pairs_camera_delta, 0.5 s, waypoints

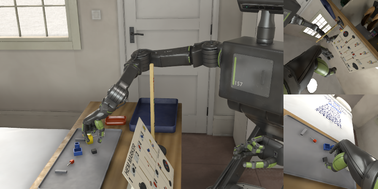R -197 184 1347, 2 96 29, -97 -5 22, 20, tips 15 22 124, 15 71 125, 6 43 74, -10 40 66, -22 39 60. L 296 192 971, -96 12 -26, 29 36 -89, 35, tips 15 -22 125, 23 -72 125, 6 -72 125, -10 -40 66, -21 -39 60. Base. Camera 712, -3 -93 -35

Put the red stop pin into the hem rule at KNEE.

R: position x=-66 y=+52 z=-41 rotation rx=+4.5 ry=+11.5 rz=+4.1 grip=+1 thumb thumb_x=+0 thumb_y=+0 thumb_z=+0 index index_x=+0 index_y=+0 index_z=+0 middle middle_x=+0 middle_y=+1 middle_z=+0 ring ring_x=-1 ring_y=+0 ring_z=-1 little little_x=+0 little_y=-1 little_z=+0 | L: position x=+0 y=+0 z=+0 rotation rx=+0.1 ry=+0.1 rz=+0.0 grip=-1 thumb thumb_x=+0 thumb_y=+0 thumb_z=+0 index index_x=+0 index_y=+0 index_z=+0 middle middle_x=+0 middle_y=+0 middle_z=+0 ring ring_x=+0 ring_y=+0 ring_z=+0 little little_x=+0 little_y=+0 little_z=+0 | base forward=+0 left=+0 turn_left=+0.0
